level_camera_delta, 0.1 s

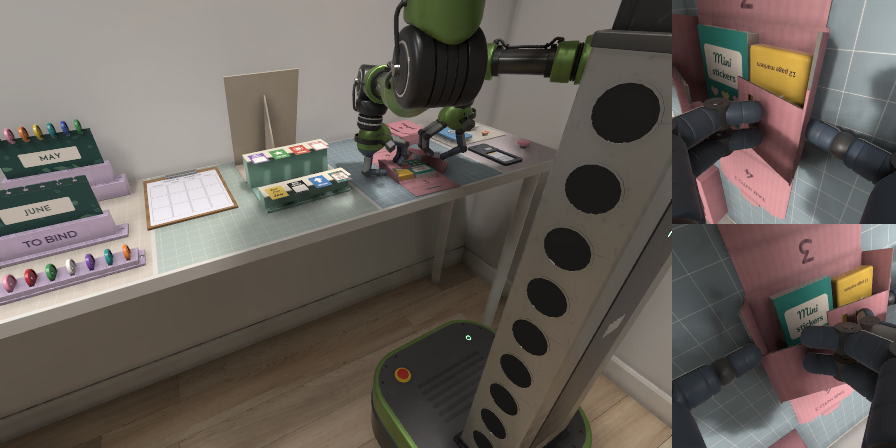R 249 362 865, -41 91 -8, -89 -42 -18, 29, tips 0 -25 127, 12 20 128, -12 21 128. L 140 387 852, 50 84 22, -77 54 -33, 29, tips 0 24 128, 12 -23 129, -12 -23 130. Base. Camera 1199, -2 55 84, 100 3 0

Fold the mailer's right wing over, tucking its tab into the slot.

R500493501498500504509t500496503i500507502m500507502 L501502500500500500497t500498500i500501500m500501500 B500500500
